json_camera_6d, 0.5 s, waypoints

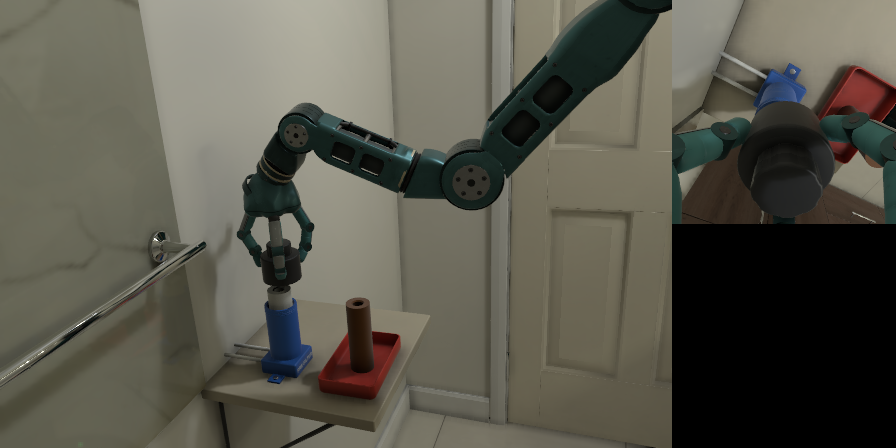R -96 64 1072, 8 93 35, 92 7 -39, 60, tips 0 -36 151, 34 20 152, -34 19 152. Base. Camera 618, -8 -94 -34
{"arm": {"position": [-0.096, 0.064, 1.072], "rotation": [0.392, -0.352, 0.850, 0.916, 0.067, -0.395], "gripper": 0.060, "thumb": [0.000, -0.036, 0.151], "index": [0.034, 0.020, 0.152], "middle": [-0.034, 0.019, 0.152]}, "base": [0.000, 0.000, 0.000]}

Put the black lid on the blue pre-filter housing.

{"arm": {"position": [-0.102, 0.072, 1.064], "rotation": [0.364, -0.346, 0.865, 0.928, 0.058, -0.368], "gripper": 0.044, "thumb": [0.000, -0.018, 0.145], "index": [0.005, 0.005, 0.140], "middle": [-0.005, 0.005, 0.140]}, "base": [0.000, 0.000, 0.000]}
